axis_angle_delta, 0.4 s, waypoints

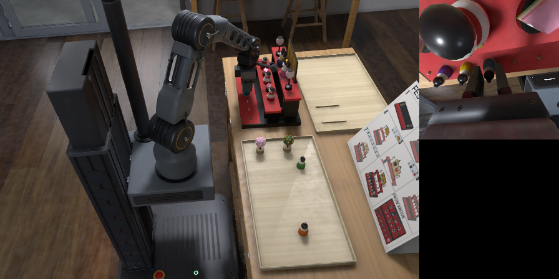R 345 326 62, 0 2 -100, -4 -100 -2, 25. Base. Camera 175 -831 962, 0 70 -72, 100 -6 -6

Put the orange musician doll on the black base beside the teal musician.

position: 0.2 -1.8 2.5; rotation: 0.01 -0.02 -1.00 3.3
base: 0.0 0.0 0.0
